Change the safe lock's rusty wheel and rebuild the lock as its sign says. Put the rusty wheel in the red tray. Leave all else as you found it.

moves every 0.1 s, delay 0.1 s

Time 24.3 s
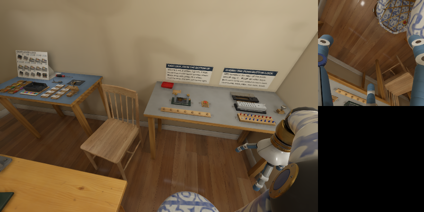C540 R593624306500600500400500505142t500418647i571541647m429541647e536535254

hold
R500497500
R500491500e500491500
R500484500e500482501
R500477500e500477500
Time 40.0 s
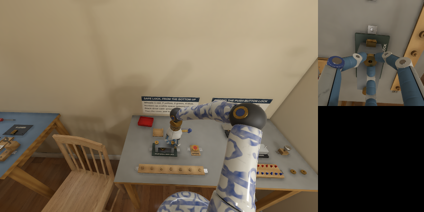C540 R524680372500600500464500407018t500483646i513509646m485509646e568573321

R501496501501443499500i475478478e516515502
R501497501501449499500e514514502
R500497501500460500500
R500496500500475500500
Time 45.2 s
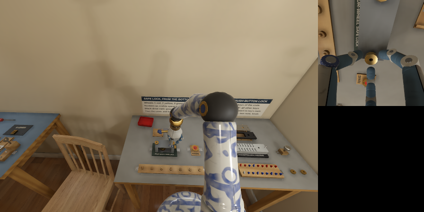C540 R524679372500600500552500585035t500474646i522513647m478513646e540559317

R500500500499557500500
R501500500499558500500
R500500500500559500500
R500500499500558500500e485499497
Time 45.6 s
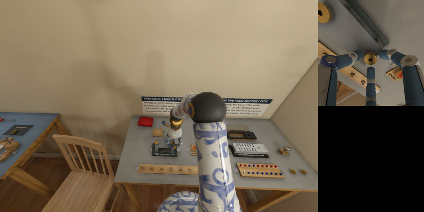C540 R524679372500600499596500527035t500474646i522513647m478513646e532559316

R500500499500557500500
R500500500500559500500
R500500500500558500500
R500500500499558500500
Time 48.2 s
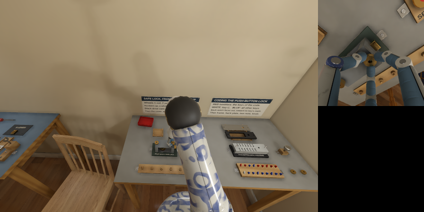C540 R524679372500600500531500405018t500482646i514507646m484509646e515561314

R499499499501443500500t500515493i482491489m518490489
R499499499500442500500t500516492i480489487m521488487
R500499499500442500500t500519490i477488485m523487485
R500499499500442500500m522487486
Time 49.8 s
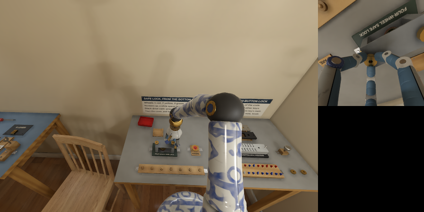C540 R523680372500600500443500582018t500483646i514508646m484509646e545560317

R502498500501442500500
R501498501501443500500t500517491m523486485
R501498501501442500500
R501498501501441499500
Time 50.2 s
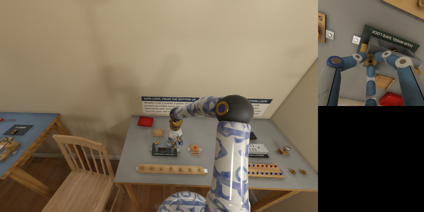C540 R523680372500600500403500522018t500483646i514508646m484509646e553563319

R501498501501441499500
R500498501500442500500
R500498501500442500500e522513503
R500498501501442500500
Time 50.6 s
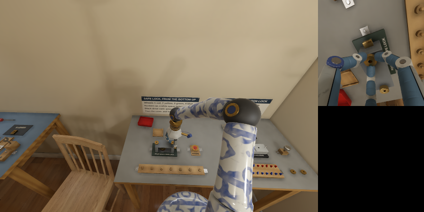C540 R524680372500600500426500432018t500483646i514508646m484509646e560567320

R499498501501441500500
R499498501501442500500
R499498500500442500500
R499498500500444500500
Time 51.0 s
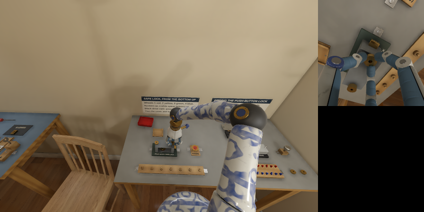C540 R524680372501600500504500400018t500483646i514508646m484509646e568573321

R499498500500455500500
R499498499501467501500
R499498499501483501500
R499498499500495500500
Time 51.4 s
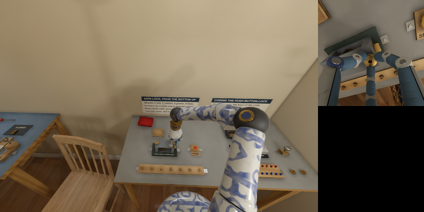C540 R524680372500600501559501419018t500483646i514508646m484509646e573577321

hold
hold
R500499500500500500500
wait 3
Rt500514493i482490489m520489488
R499498499t500505498i493496497m508496497
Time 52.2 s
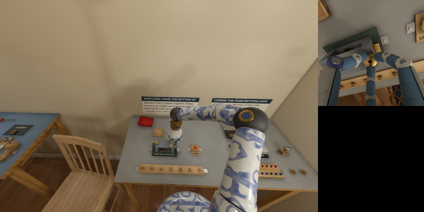C540 R524680372500600500561500420018t500483646i514508646m484509646e573577321

Rt500499500i501500500m499500500
R499498499t500499500i501500500m499500500
Rt500499499i501501499m499501499
Rt500498499i501501499m498501499
Rt500495500i504503499m496502500
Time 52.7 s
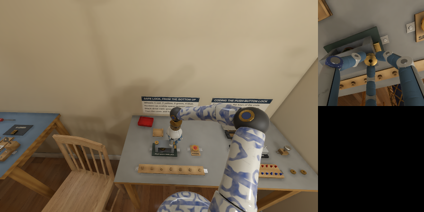C540 R524679372500600500560500420023t500481646i517509647m482510646e573577321

Rt500494501i506504500m496502501
Rt500496501i505503500m497502501
hold
hold
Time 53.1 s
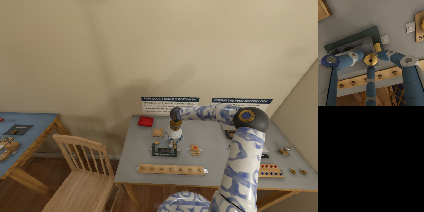C540 R524679372500600500560500420033t500475646i521513646m479512647e573577321

hold
R500499500500502500500
R500498500500511500500
R500498500500524500500
R500499500500539500500
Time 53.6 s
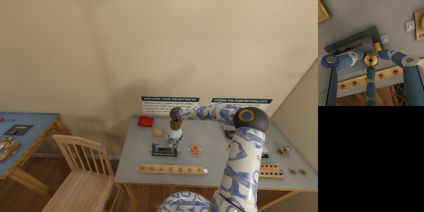C540 R524679372500600500558500419035t500475647i522513646m478512647e572576321

R499499500499551501500
R500499500499557501500
R500500500500559500500e485488498
R500500500500558500500
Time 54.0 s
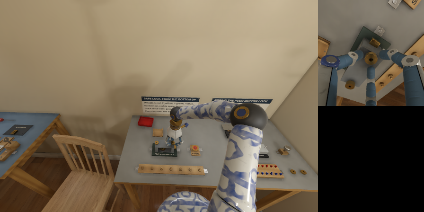C540 R524679372500600500489500401035t500475647i522513646m478513647e567571320

R500500500499559500500
R500500499499558500500
R499499500499559500500
R500499500499558500500
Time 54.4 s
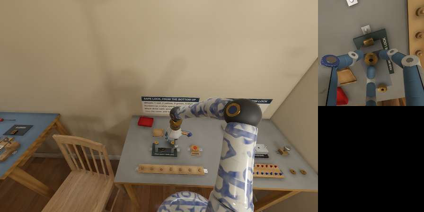C540 R524679372500600500417500444035t500475647i522513646m478513647e560566319

R500500500499559500500
R500500500500559500500
R500500500500559500500
R500500500499559500500
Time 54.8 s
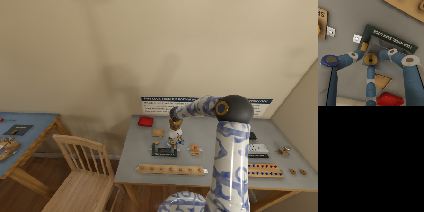C540 R524679372500600500404500527035t500475647i522513646m478513647e551562318

R500500500499558500500
R500500500500558500500e485496497
R500499499500558500500
R500499500500558500500
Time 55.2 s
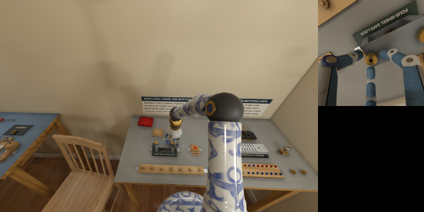C540 R524679372500600500459500591035t500475647i522513646m478513647e544560317

R500500500499558500500
R500500500499559500500
R500500500500559500500
R500500500500559500500
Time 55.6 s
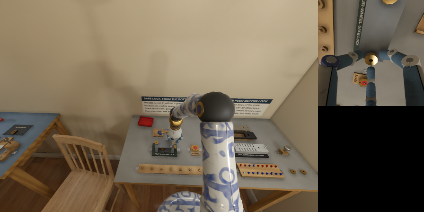C540 R524679372500600499543501590035t500475647i522513646m478513647e536559316

R500500500500559500500
R500500500500559500500
R500500499500559500500
R500500499499559500500
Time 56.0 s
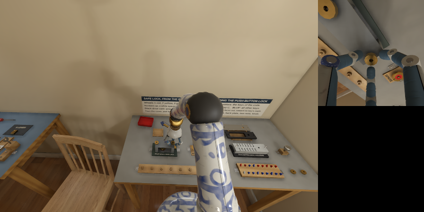C540 R524679372500600500593500536035t500475647i522513646m478513647e528558315

R500500500499559500500
R500500500500559500500e484502498
R500500499500558500500
R501500499499558500500
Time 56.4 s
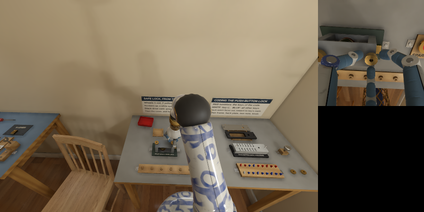C540 R523679372499600500581501442035t500475647i522513646m478513647e520559314

R500501500499557500500
R500502500500548499500
R500502500500536499500e481507499
R500502500500520500500
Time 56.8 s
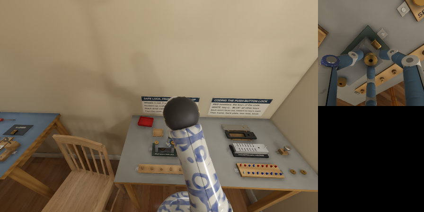C540 R524679372500600501515501401035t500475647i522513646m478513647e513561313

R500501500500507500500
hold
hold
Rt500502500i499499500m502499500e496502500
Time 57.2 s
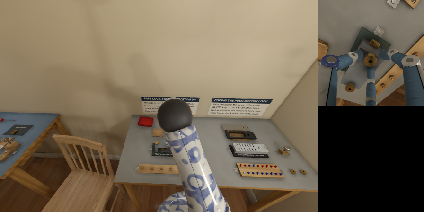C540 R524680372500600501497501400035t500475647i522513646m478513647e510562313

R501499500t500505500i497498500m505497500
hold
Rt500505500i497498500m505497500
Rt500505500i496498500m505497500
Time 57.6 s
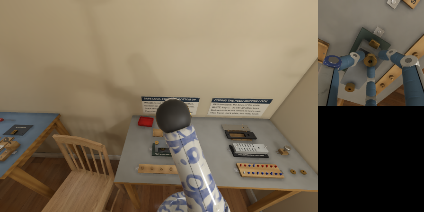C540 R524679372500600501497501400028t500479647i520512646m482511647e509562313

R500500500t500500499m501500500
Rt500499499i496498500
Ri496498500
Ri496498500
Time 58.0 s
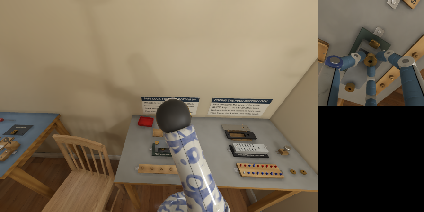C540 R524679372500600501497501400024t500479646i517510646m483510647e509563313

R500500500500498500500t500499500i499499500e497502500
R500500500500488500500t500506498i492495496m510494495e497502500
R500500500500475500500t500512495i485491491m517490490
R500500500500459500500t500508497i490494494m512493494
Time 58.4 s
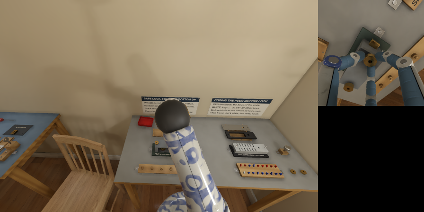C540 R524679372500600500500500400023t500479646i515509647m483510647e508563313

R500499500500448500500t500509496i488493493m514494493
R500499500500443500500t500511495i486491492m517493492
R500499500500441500500t500513494i484490490m519492490
R500499500501442501500t500515493i482488488m521491488
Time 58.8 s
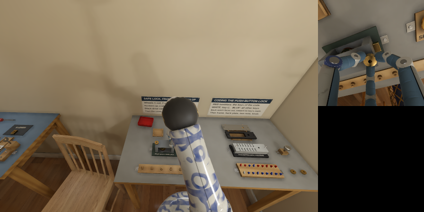C540 R524680372500600500568500427020t500480646i514509646m484508646e514561314

R500499500501441501500t500517492i479487487m523490487
R500499499500442500500t500517491i478486485m524489485
R499499499500442500500
R499499500500442500500m523489486
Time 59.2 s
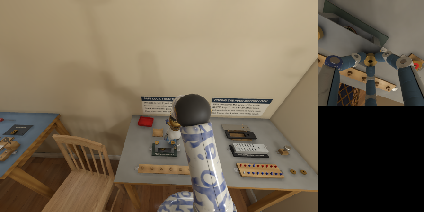C540 R524680372500600500600500505019t500481645i514509646m485508646e522559314

R500499499500441500500
R500498499500441500500
R500498499500441501500
R500499499500441501500
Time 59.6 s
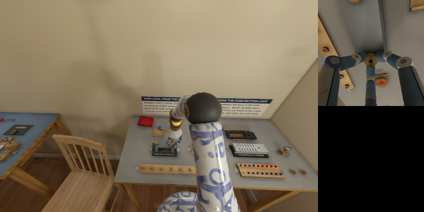C540 R524680372500600500570500572019t500482645i514509646m485508646e529559315

R500499499500441500500
R500498499500442500500t500516492m524490485
R500498499500442500500
R500499499500442500500
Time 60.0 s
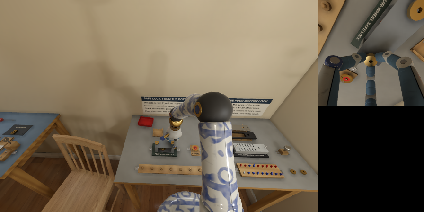C540 R524680372500600500479500598019t500482645i514509646m485508646e537559317

R500498499500441500500
R500498499500441500500
R500498499501441500500e522505502
R500498499501441500500
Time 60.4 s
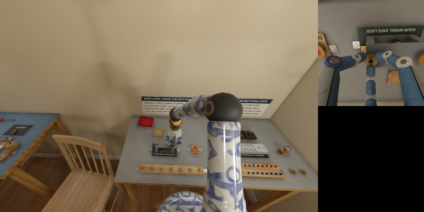C540 R524680372500600499418501557019t500481645i514509646m485508646e545561318

R501498499500442500500m525491485
R500498499500442500500
R500498500500442500500
R500498500501441500500
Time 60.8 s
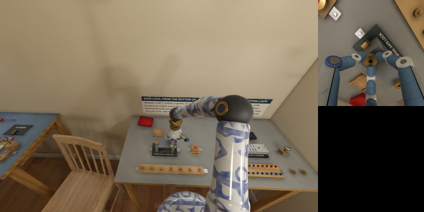C540 R524680372500600500403500474019t500481645i514509646m485509646e554564319

R500498500501441500500
R500498500501441500500
R500498500501441500500
R500498500501441500500e523515503
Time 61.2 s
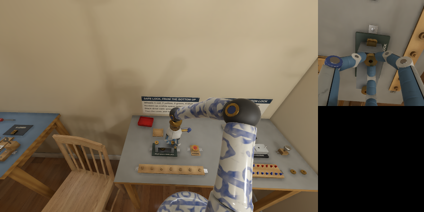C540 R523680372500600500467500406019t500482645i515508646m486509646e561568320

R500498500500443500500
R500498500500454500500
R500498500501466500500
R500498500501481500500
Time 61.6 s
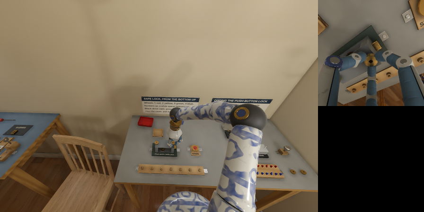C540 R523680372500600500545500410019t500482645i515508646m486510646e569574321

Ri476488484m522487485
hold
hold
R500500500500500500500i475489484m522486486
hold
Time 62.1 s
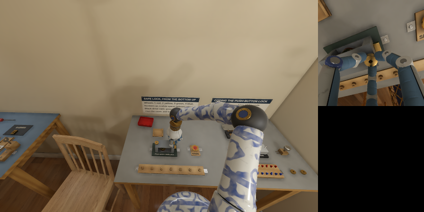C540 R524680372500600501559500419019t500482645i515507646m487511646e570575321

hold
Rt501515492i475490484
R500499500t500509496i484494492m514491493
R500498500t500502499i497499499m503498499
Rt500499500i501500500m499500500
R500498500t500499500i501500500m499501500
Rt500498499i501501499m499501499
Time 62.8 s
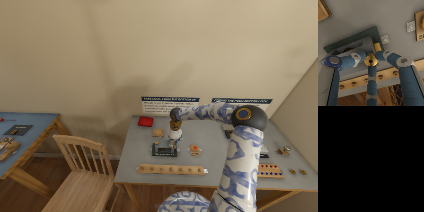C540 R524680372500600500559500419022t500481645i517508647m485511647e570575321

Rt500498499i501501499m499501499
Rt500496500i503502499m497502499
Rt500498501m497501500
Ri504503500m496501500
Rt500499501i503503501m496500501
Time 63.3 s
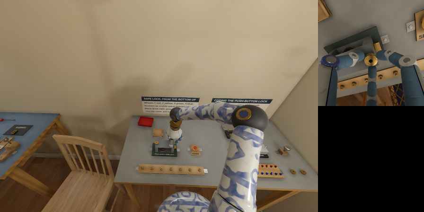C540 R524680372500600501559500419029t500477645i520509645m482513646e570574321

Rt500498501
hold
R500499500500505500500
R500498500500515501500t500499500m499500500
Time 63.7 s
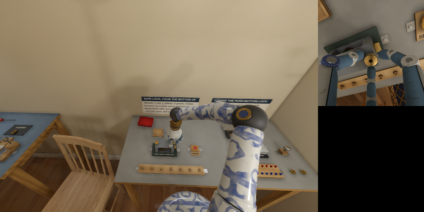C540 R524680372500600501559500419034t500475646i522512646m479513647e570574321

R500498500500528501500
R499499499499543500500
R499500499499552500500
R500499500499555500500
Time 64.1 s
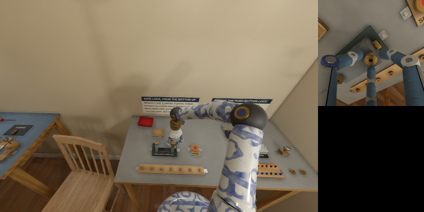C540 R523679372500600501532501405035t500475646i522512646m478513647e567571320

R501499500500556500500
R500500500500555500500
R499500500499556500500
R500500500499556500500e485493499
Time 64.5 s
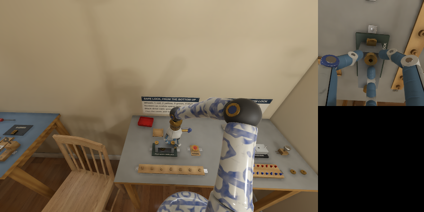C540 R524679372500600500444501417035t500474646i522512646m478513647e559566319

R500500500500556500500
R500500500500556500500
R500500500499556500500
R500499500499556500500
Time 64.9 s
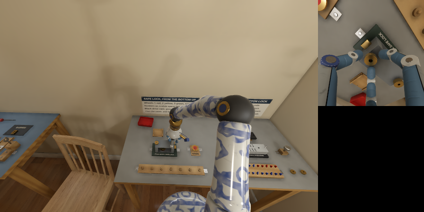C540 R523679372500600500401500486035t500474646i522512646m478513647e552563318

R500500500500556500500
R500500500500555500500
R500500500499556500500
R500499500499556500500
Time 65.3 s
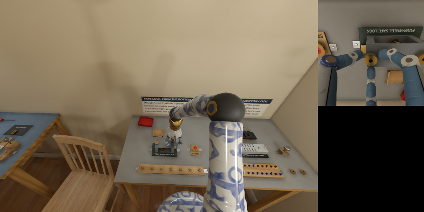C540 R524679372500600500422500563035t500474646i522512646m478513647e544560317

R500499500500556500500
R500500500500556500500
R500501500500556500500
R500500500500555500500
